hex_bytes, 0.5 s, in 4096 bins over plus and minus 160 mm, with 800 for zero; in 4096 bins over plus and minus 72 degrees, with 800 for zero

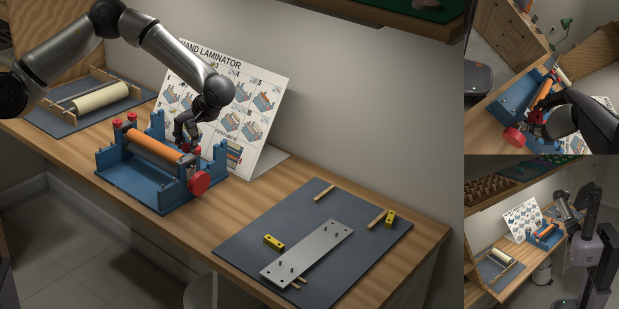R -90 731 1179, 0 100 -1, -70 1 71, 20, tips 12 22 104, 20 55 106, 5 55 105, -8 36 47. Base. Camera 1779, 1 54 84, 100 -2 0

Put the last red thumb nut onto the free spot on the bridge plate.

8007F8803800800800ED67FF7EC80680180D80380380D80D80080080E97E8F8803
